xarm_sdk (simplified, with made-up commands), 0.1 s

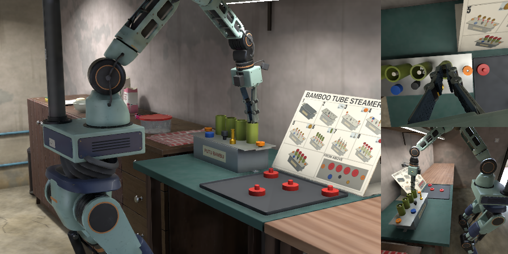R 608 31 968, 22 3 -97, 15 -99 0, 11. Base. Camera -650 -1540 1283, 53 83 -17, 84 -54 -1
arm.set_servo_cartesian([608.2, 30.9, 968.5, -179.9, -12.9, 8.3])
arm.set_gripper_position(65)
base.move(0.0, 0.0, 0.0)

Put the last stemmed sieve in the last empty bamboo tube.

arm.set_servo_cartesian([608.2, 30.9, 968.4, -179.9, -12.9, 8.3])
arm.set_gripper_position(158)
base.move(-0.1, 0.1, 0.0)
